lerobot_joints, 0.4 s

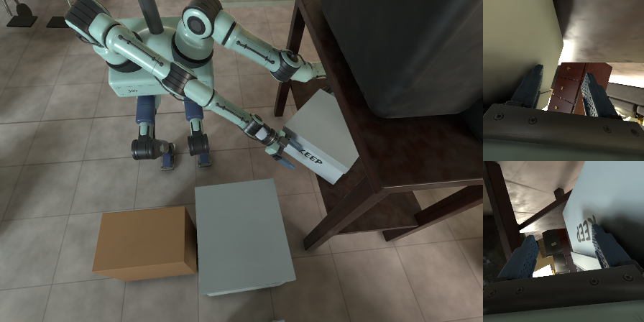R joints -47 110 15 36 16 -17 -48, 262 485 343, 40 75 -53, -83 54 14, 79. L joints 63 93 -79 50 -15 -83 78, 71 782 348, 75 37 -54, -51 85 -14, 58. Torso joints 25. Camera 757 187 1194, -51 8 -86, 12 99 2
{"right_j1.pos": -47.1, "right_j2.pos": 110.3, "right_j3.pos": 14.7, "right_j4.pos": 36.1, "right_j5.pos": 16.0, "right_j6.pos": -17.1, "right_j7.pos": -48.3, "right_grip.pos": 84, "left_j1.pos": 63.0, "left_j2.pos": 92.8, "left_j3.pos": -78.6, "left_j4.pos": 50.4, "left_j5.pos": -15.3, "left_j6.pos": -83.0, "left_j7.pos": 77.8, "left_grip.pos": 62, "t1.pos": 25.1}

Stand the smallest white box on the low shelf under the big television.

{"right_j1.pos": -48.8, "right_j2.pos": 115.4, "right_j3.pos": 15.5, "right_j4.pos": 27.4, "right_j5.pos": 15.8, "right_j6.pos": -13.4, "right_j7.pos": -47.8, "right_grip.pos": 88, "left_j1.pos": 63.7, "left_j2.pos": 93.9, "left_j3.pos": -78.1, "left_j4.pos": 46.9, "left_j5.pos": -15.5, "left_j6.pos": -83.1, "left_j7.pos": 77.4, "left_grip.pos": 66, "t1.pos": 25.2}
